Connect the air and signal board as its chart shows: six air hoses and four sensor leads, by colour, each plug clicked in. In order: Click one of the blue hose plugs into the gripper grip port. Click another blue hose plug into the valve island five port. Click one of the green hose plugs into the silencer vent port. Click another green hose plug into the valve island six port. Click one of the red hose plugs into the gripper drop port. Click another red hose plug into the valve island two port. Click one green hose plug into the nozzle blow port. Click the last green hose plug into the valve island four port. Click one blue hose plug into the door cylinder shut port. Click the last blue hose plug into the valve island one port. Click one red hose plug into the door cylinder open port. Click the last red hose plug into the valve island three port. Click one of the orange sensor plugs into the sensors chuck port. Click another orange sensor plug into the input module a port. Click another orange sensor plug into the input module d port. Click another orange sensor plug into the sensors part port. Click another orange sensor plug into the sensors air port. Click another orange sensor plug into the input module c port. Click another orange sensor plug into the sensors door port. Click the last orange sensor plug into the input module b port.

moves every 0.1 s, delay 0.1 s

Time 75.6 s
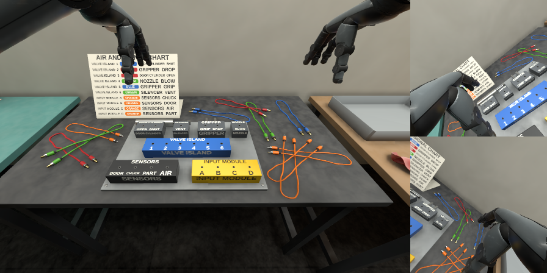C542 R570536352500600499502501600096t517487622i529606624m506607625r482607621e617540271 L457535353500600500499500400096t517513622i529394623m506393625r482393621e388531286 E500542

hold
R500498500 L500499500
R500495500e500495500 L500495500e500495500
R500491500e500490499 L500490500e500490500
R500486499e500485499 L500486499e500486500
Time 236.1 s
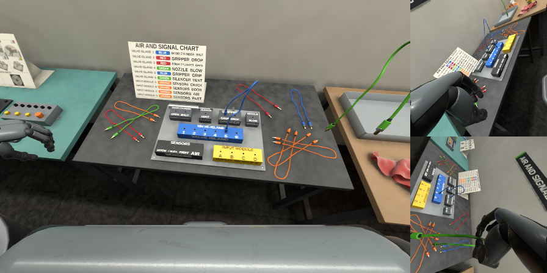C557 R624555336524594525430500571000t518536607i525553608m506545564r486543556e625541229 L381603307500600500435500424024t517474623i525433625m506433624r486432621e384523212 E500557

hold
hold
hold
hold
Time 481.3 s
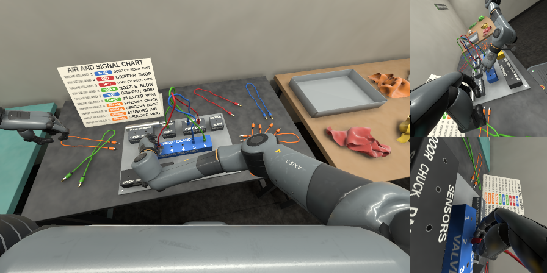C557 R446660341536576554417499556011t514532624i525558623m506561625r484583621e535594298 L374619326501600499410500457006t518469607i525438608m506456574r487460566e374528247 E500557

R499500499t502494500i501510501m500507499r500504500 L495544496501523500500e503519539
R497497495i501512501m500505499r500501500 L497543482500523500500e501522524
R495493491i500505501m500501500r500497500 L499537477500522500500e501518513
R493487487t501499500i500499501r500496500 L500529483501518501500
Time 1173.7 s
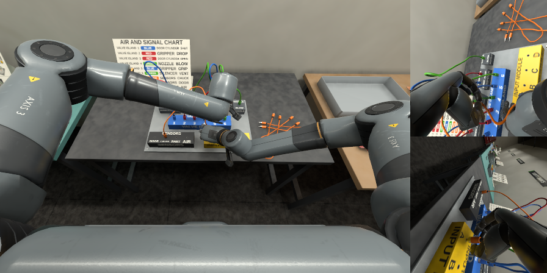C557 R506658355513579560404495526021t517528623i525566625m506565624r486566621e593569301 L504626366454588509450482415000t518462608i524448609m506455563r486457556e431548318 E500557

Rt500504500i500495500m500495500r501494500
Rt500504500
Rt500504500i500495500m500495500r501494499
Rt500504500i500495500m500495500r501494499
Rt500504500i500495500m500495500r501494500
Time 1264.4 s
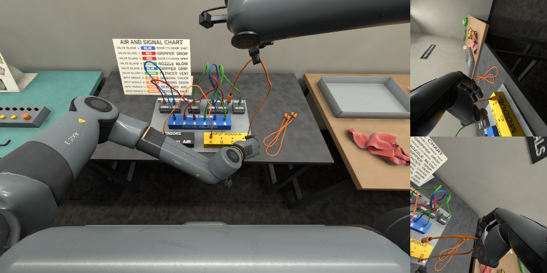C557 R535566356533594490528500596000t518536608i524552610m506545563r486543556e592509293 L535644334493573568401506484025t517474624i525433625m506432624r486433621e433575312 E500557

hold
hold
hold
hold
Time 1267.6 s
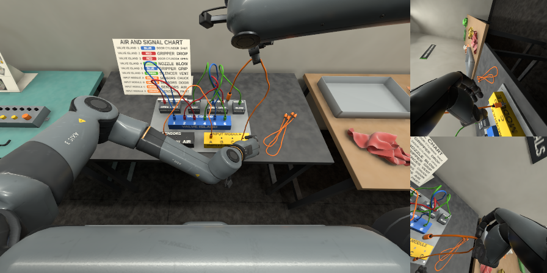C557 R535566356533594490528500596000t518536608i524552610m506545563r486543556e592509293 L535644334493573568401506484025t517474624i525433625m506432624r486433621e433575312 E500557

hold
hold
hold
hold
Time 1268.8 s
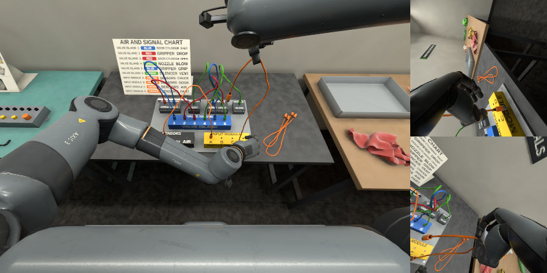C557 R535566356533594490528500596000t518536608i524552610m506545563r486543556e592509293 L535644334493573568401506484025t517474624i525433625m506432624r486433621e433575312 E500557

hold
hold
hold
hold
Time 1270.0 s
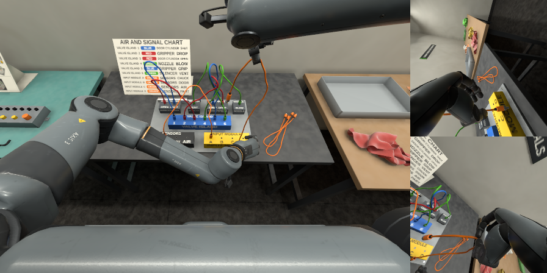C557 R535566356533594490528500596000t518536608i524552610m506545563r486543556e592509293 L535644334493573568401506484025t517474624i525433625m506432624r486433621e433575312 E500557

hold
hold
hold
hold
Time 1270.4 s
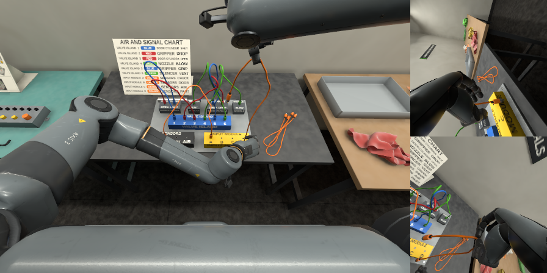C557 R535566356533594490528500596000t518536608i524552610m506545563r486543556e592509293 L535644334493573568401506484025t517474624i525433625m506432624r486433621e433575312 E500557

hold
hold
hold
hold
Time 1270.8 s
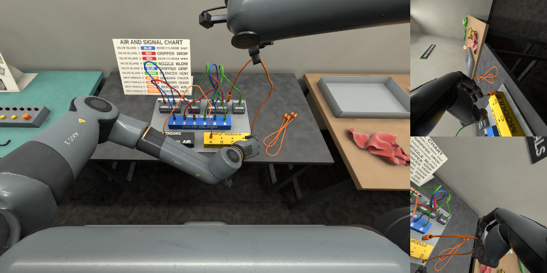C557 R535566356533594490528500596000t518536608i524552610m506545563r486543556e592509293 L535644334493573568401506484025t517474624i525433625m506432624r486433621e433575312 E500557

hold
hold
hold
hold
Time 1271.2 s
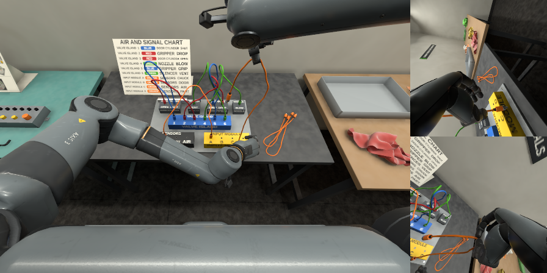C557 R535566356533594490528500596000t518536608i524552610m506545563r486543556e592509293 L535644334493573568401506484025t517474624i525433625m506432624r486433621e433575312 E500557

hold
hold
hold
hold
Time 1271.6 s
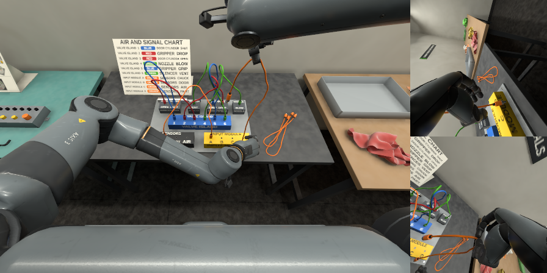C557 R535566356533594490528500596000t518536608i524552610m506545563r486543556e592509293 L535644334493573568401506484025t517474624i525433625m506432624r486433621e433575312 E500557

hold
hold
hold
hold
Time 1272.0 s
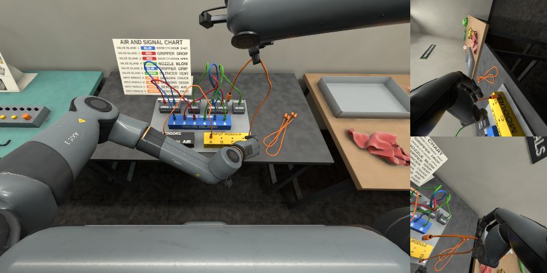C557 R535566356533594490528500596000t518536608i524552610m506545563r486543556e592509293 L535644334493573568401506484025t517474624i525433625m506432624r486433621e433575312 E500557

hold
hold
hold
hold
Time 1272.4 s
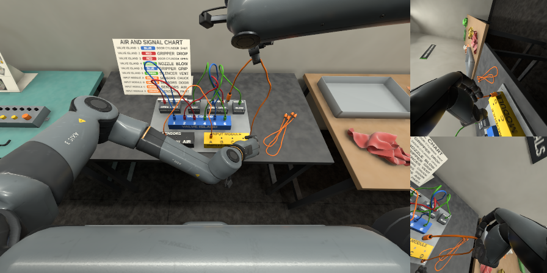C557 R535566356533594490528500596000t518536608i524552610m506545563r486543556e592509293 L535644334493573568401506484025t517474624i525433625m506432624r486433621e433575312 E500557

hold
hold
hold
hold
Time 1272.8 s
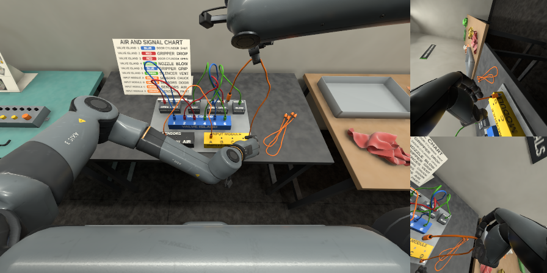C557 R535566356533594490528500596000t518536608i524552610m506545563r486543556e592509293 L535644334493573568401506484025t517474624i525433625m506432624r486433621e433575312 E500557

hold
hold
hold
hold
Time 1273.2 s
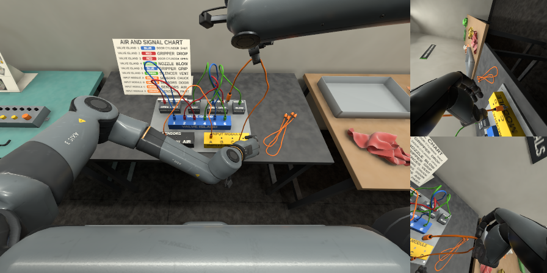C557 R535566356533594490528500596000t518536608i524552610m506545563r486543556e592509293 L535644334493573568401506484025t517474624i525433625m506432624r486433621e433575312 E500557

hold
hold
hold
hold
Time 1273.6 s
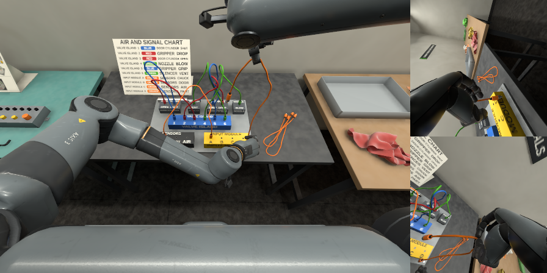C557 R535566356533594490528500596000t518536608i524552610m506545563r486543556e592509293 L535644334493573568401506484025t517474624i525433625m506432624r486433621e433575312 E500557

hold
hold
hold
hold
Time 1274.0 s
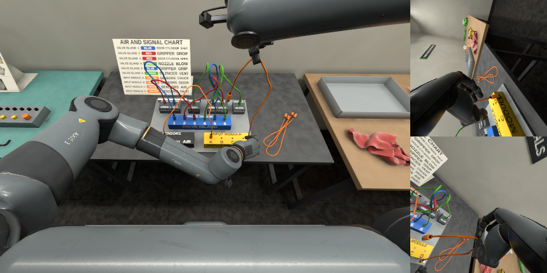C557 R535566356533594490528500596000t518536608i524552610m506545563r486543556e592509293 L535644334493573568401506484025t517474624i525433625m506432624r486433621e433575312 E500557

hold
hold
hold
R500499500 L500501500
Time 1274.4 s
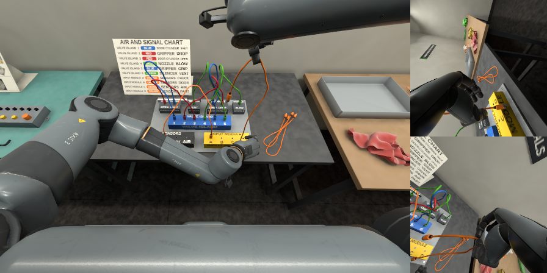C557 R535566356533594490528500596000t518536608i524552610m506545563r486543556e592509293 L535644334493573568401506484025t517474624i525433625m506432624r486433621e433575312 E500557

R500497500 L506505503499500500500
R500495500 L512511507497500500500
R500496500 L515513509497500500500
L514514509497500500500
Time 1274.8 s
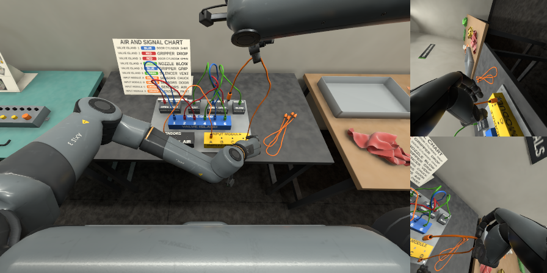C557 R535565356533594490528500596000t518536608i524552610m506545563r486543556e592508293 L538647335493575566401505484025t517474624i525433625m506432624r486433621e436577312 E500557

L514513508497500499500e515505499
L514513508497500499500
L512511507
L508508505498500499500
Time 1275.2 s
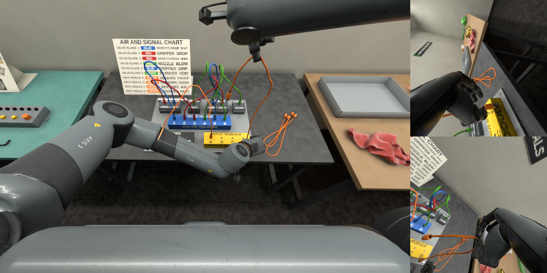C557 R535565356533594490528500596000t518536608i524552610m506545563r486543556e592508293 L544653339493577563401505483025t517474624i525433625m506432624r486433621e442579311 E500557

L504504502
L501500500500500500500
hold
hold
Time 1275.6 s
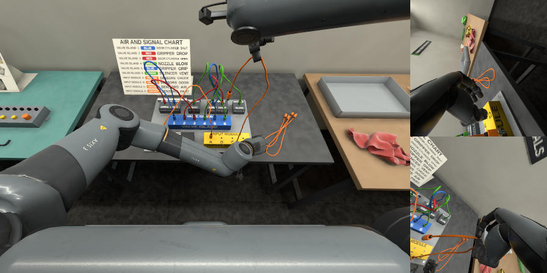C557 R535565356533594490528500596000t518536608i524552610m506545563r486543556e592508293 L546655340494578562402505483025t517474624i525433625m506432624r486433621e445580311 E500557

L500500500
hold
hold
hold
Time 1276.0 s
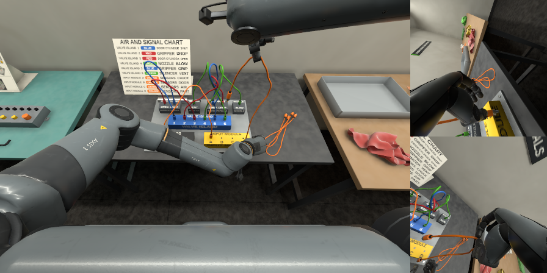C557 R535565356533594490528500596000t518536608i524552610m506545563r486543556e592508293 L546655340494578562402505483025t517474624i525433625m506432624r486433621e445580311 E500557

hold
hold
hold
hold
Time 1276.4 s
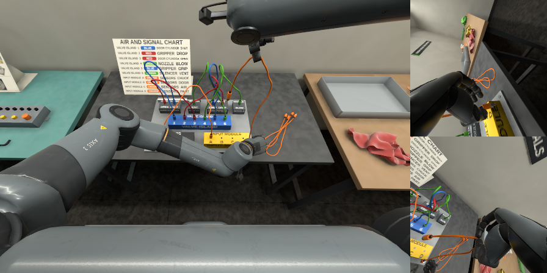C557 R535565356533594490528500596000t518536608i524552610m506545563r486543556e592508293 L546655340494578562402505483025t517474624i525433625m506432624r486433621e445580311 E500557

hold
hold
hold
hold
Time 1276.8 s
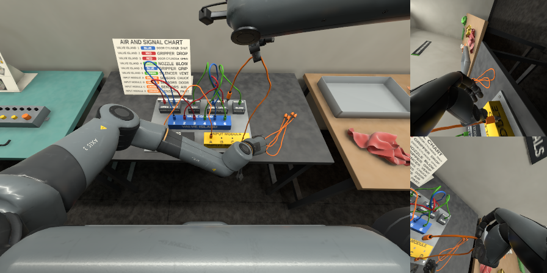C557 R535565356533594490528500596000t518536608i524552610m506545563r486543556e592508293 L546655340494578562402505483025t517474624i525433625m506432624r486433621e445580311 E500557

hold
hold
hold
hold
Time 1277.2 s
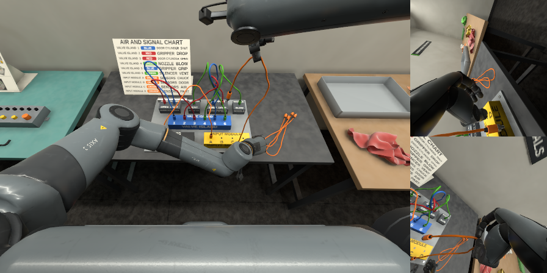C557 R535565356533594490528500596000t518536608i524552610m506545563r486543556e592508293 L546655340494578562402505483025t517474624i525433625m506432624r486433621e445580311 E500557

hold
hold
hold
hold
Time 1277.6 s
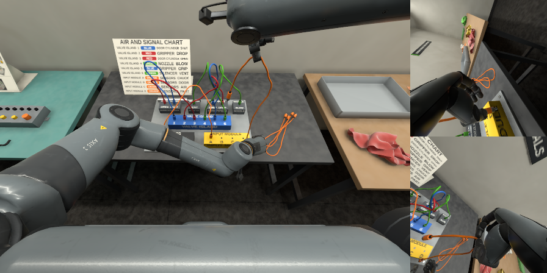C557 R535565356533594490528500596000t518536608i524552610m506545563r486543556e592508293 L546655340494578562402505483025t517474624i525433625m506432624r486433621e445580311 E500557

hold
hold
hold
hold
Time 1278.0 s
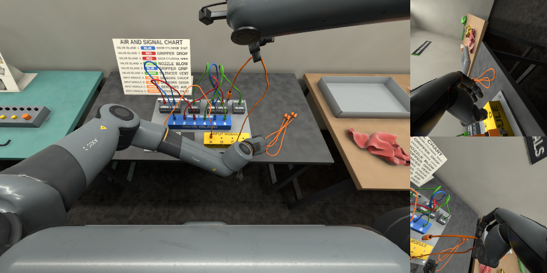C557 R535565356533594490528500596000t518536608i524552610m506545563r486543556e592508293 L546655340494578562402505483025t517474624i525433625m506432624r486433621e445580311 E500557

hold
hold
hold
hold
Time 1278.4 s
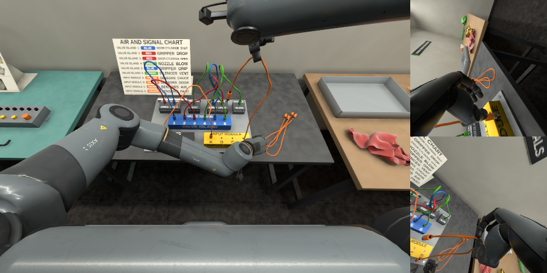C557 R535565356533594490528500596000t518536608i524552610m506545563r486543556e592508293 L546655340494578562402505483025t517474624i525433625m506432624r486433621e445580311 E500557

hold
hold
hold
hold
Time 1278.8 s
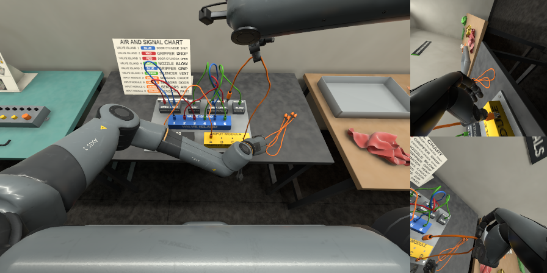C557 R535565356533594490528500596000t518536608i524552610m506545563r486543556e592508293 L546655340494578562402505483025t517474624i525433625m506432624r486433621e445580311 E500557

hold
hold
hold
hold
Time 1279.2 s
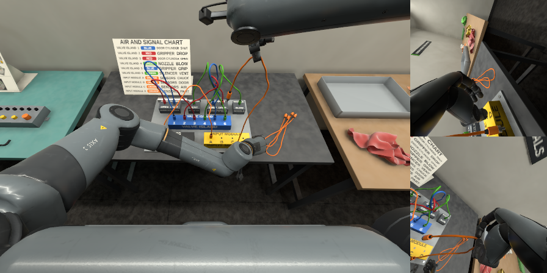C557 R535565356533594490528500596000t518536608i524552610m506545563r486543556e592508293 L546655340494578562402505483025t517474624i525433625m506432624r486433621e445580311 E500557

hold
hold
hold
hold
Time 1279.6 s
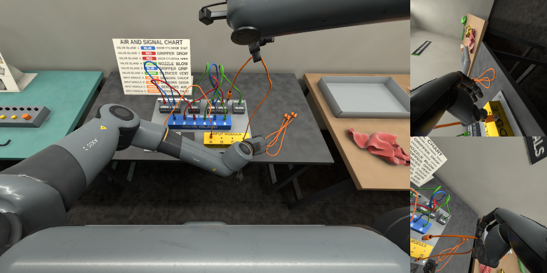C557 R535565356533594490528500596000t518536608i524552610m506545563r486543556e592508293 L546655340494578562402505483025t517474624i525433625m506432624r486433621e445580311 E500557

hold
hold
hold
hold
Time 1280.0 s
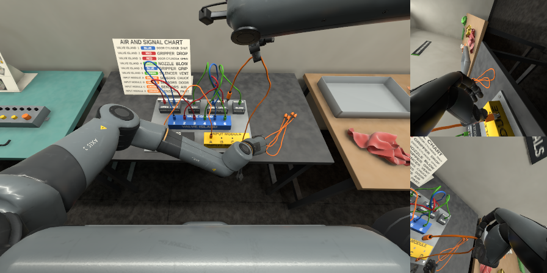C557 R535565356533594490528500596000t518536608i524552610m506545563r486543556e592508293 L546655340494578562402505483025t517474624i525433625m506432624r486433621e445580311 E500557

hold
hold
hold
hold
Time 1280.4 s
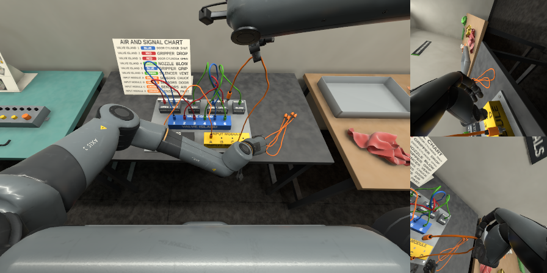C557 R535565356533594490528500596000t518536608i524552610m506545563r486543556e592508293 L546655340494578562402505483025t517474624i525433625m506432624r486433621e445580311 E500557

hold
hold
hold
hold
